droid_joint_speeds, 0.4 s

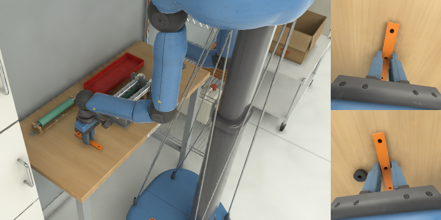R joints 14 -14 95 0 -81 -14, 329 -276 833, 0 0 -100, 0 100 0, 26. L joints 12 -9 91 0 -82 -12, 364 274 833, 0 0 -100, 0 100 0, 19. Torso joints 838. Base. Camera -388 1014 1992, 35 -64 -68, -83 -55 9

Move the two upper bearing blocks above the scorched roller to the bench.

[0.00, 0.00, 0.01, 0.00, -0.01, 0.00, 0.64, 0.00, 0.00, 0.01, 0.00, -0.01, 0.00, 0.64, 0.000, 0.000, 0.000, 0.000]
